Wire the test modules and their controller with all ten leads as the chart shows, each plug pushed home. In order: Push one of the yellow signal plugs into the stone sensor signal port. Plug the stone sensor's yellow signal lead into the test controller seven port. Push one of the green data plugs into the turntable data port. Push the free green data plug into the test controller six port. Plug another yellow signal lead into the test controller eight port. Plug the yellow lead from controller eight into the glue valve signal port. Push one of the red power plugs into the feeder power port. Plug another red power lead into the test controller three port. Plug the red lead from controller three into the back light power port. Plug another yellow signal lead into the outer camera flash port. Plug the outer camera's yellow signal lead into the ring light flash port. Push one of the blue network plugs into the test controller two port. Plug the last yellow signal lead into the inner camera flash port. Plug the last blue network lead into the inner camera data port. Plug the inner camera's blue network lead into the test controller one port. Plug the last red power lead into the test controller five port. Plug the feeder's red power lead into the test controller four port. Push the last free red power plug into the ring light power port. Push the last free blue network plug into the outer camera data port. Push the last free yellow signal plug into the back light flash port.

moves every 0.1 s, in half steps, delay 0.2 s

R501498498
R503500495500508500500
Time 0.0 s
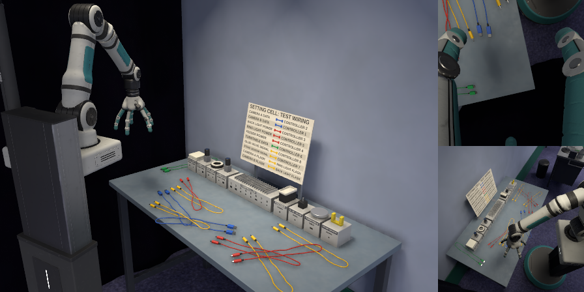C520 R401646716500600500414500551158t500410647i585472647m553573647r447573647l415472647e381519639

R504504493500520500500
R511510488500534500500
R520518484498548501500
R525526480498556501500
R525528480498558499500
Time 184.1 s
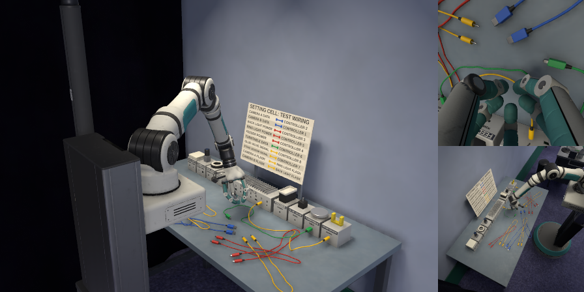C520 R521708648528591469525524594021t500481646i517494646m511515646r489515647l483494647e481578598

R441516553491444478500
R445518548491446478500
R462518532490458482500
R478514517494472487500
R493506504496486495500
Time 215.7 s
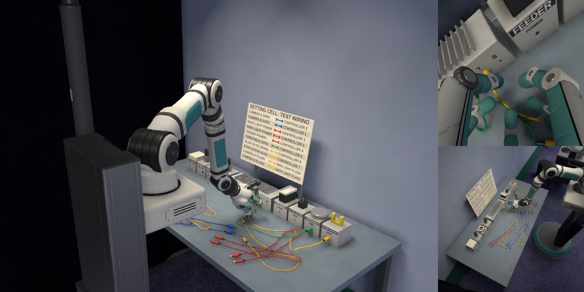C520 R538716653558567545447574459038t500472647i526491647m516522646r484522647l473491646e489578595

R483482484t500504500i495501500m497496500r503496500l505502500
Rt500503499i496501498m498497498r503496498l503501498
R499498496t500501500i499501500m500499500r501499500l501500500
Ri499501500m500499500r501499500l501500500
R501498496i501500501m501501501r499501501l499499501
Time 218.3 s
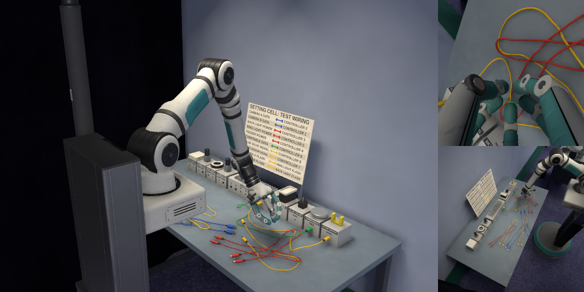C520 R552702596544581462485548586021t500482646i517494646m511515646r489515647l482494646e499560582

R510496476507534494500
R503498489503518495500
hold
hold
hold
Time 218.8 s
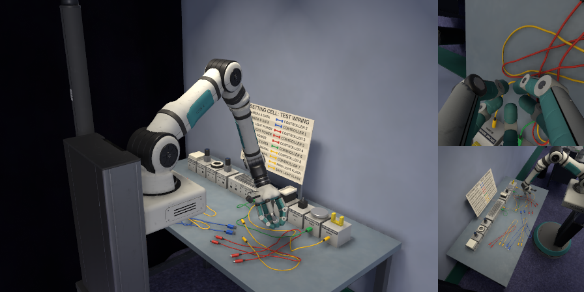C520 R555701587533582453521542588021t500482646i517494646m511515646r489515647l482494646e504560578

hold
B500504500
B501511500
B503521500
B504530501
B504539501
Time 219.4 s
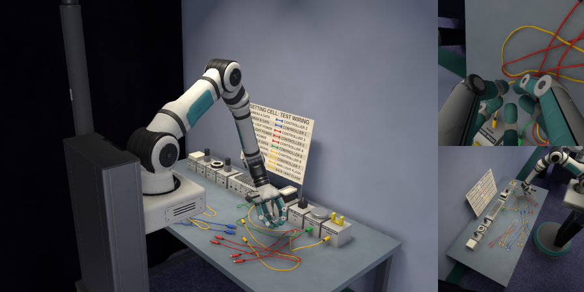C520 R555701588533582453521542588021t500482646i517494646m511515646r489515647l482494646e503560580

B505546501
B506553500
B507558501
B508563501
B508567501
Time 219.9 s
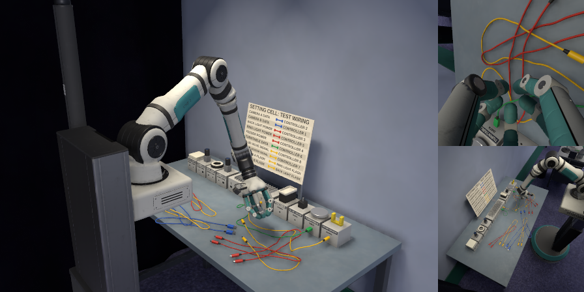C520 R543701607533582453521542588021t500482646i517494646m511515646r489515647l482494646e492560598

B508569501
B508569501
B508568501
B508566501
B507563501
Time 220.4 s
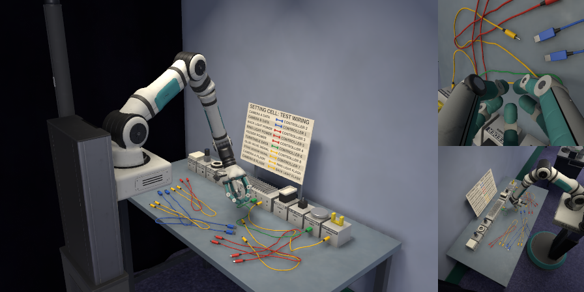C520 R523701638533582453521542588021t500482646i517494646m511515646r489515647l482494646e472560629

B506558501
B506553501
B506546501
B505538501
B503529500
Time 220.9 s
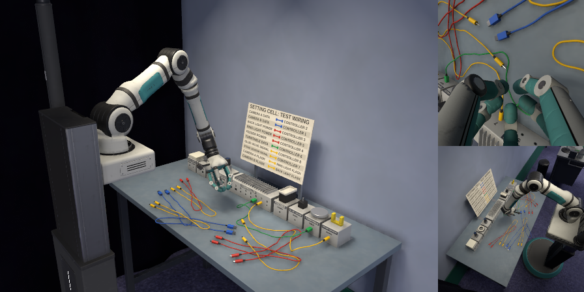C520 R505701666533582453521542588021t500482646i517494646m511515646r489515647l482494646e455560656

R501498496 B502520500
B501511500
hold
hold
hold
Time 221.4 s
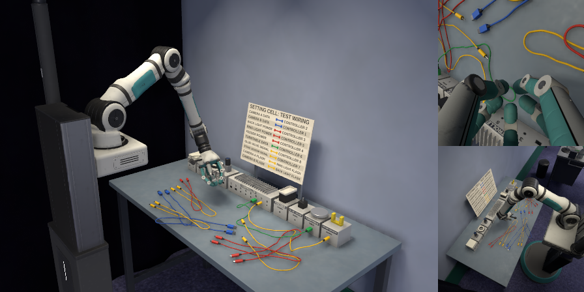C520 R498701678533582453521542588021t500482646i517494646m511515646r489515647l482494646e447560668

hold
hold
R501498496501512502500
R507496488499528504500
R514498477498542507500
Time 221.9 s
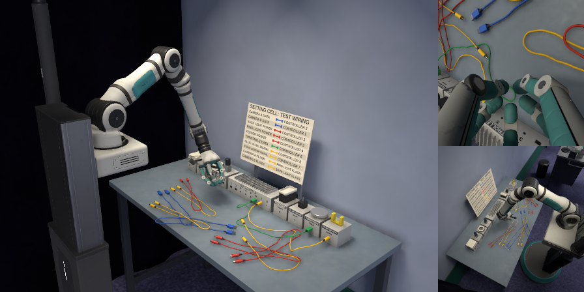C520 R498701678533582453520542588021t500482646i517494646m511515646r489515647l482494646e447560669

R519500467498554509500
R524502461500560508500
R525502457500560508500
R526504455501560510500
R527504452503560510500
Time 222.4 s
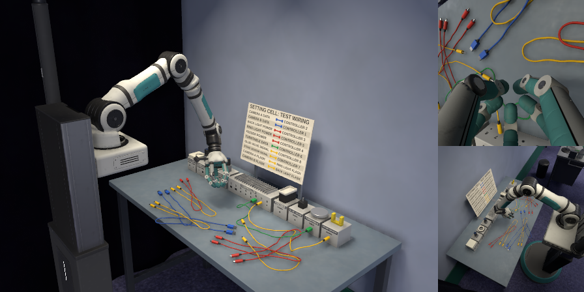C520 R501701672507583444551545573021t500482646i517494646m511515646r489515647l482494646e455566665

R529506450504560507500
R529506450504560507500
R528506448505560509500
R530506447507560508500
R530508447506560507500
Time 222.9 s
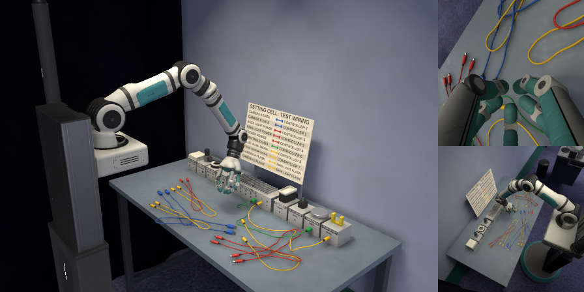C520 R507703660471583452579549537021t500482646i517494646m511515646r489515647l482494646e469574653

R528508448508560506500
R526508448507560504500
R526508446507560504500
R526508448509560503500
R526508448511560501500
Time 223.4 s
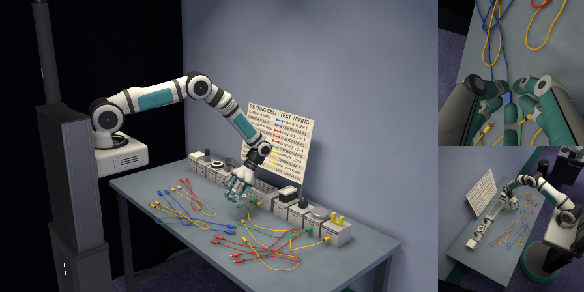C520 R514705647447583482584553493021t500482646i517494646m511515646r489515647l482494646e480581635

R524510449508560500500
R522510449508560500500
R521512452510560499500
R520510454510560497500
R518512457509560495500
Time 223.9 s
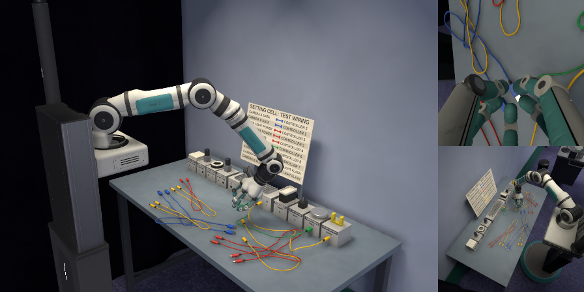C520 R521708635445582519568557454021t500482646i517494646m511515646r489515647l482494646e485584615

R519512459509560495500
R514514464509560495500
R510516472507558494500
R505514482505546494500
R500510492503532495500
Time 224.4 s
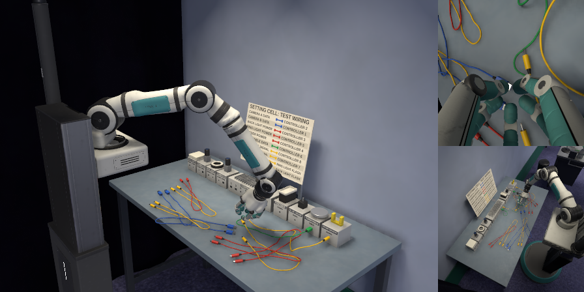C520 R528712625468580551536560429021t500482646i517494646m511515646r489515647l482494646e485582598

R499506498501516498500
R498502501
hold
hold
hold
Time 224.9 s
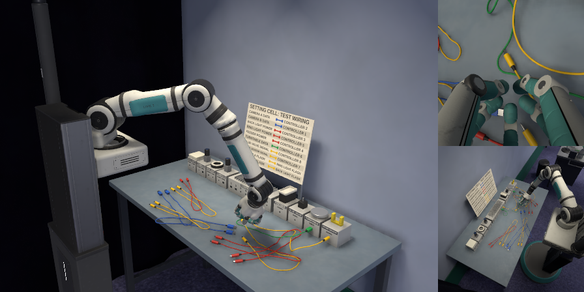C520 R529715623485579559519561423021t500482646i517494646m511515646r489515647l482494646e484580594

hold
R497496503
R495496504
hold
R496498501
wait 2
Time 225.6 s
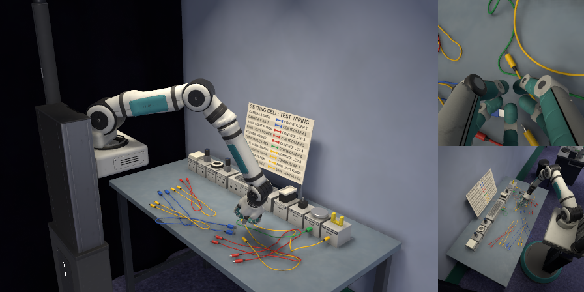C520 R529715623484579559519561423021t500482646i517494646m511515646r489515647l482494646e483580594

R495510525
R492522548
R489526562
R491524559
R490526557
R491526553501502498500
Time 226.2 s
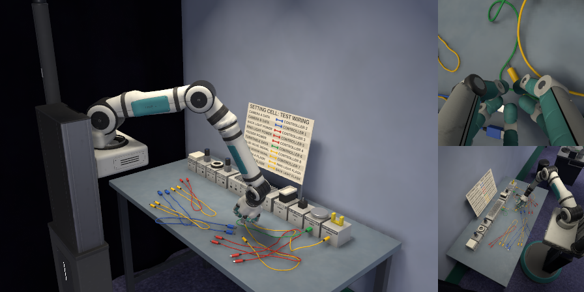C520 R528719633484579559519561423021t500482646i517494646m511515646r489515647l482494646e485582599

R493524533
R495520512
R498512501500500500500
R500506500
R501502510
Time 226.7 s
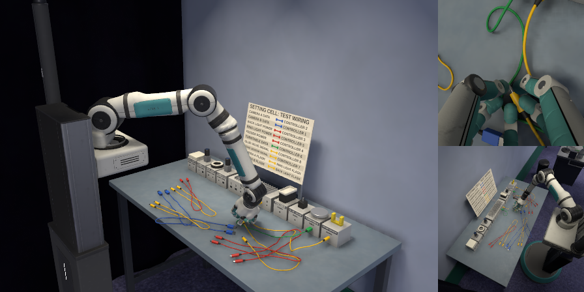C520 R526726642485579560519562424021t500482646i517494646m511515646r489515647l482494646e486587605

R501500518r501501500
R503500524
R502498522m500500501r502502500
R500496513
R499490504r502502501
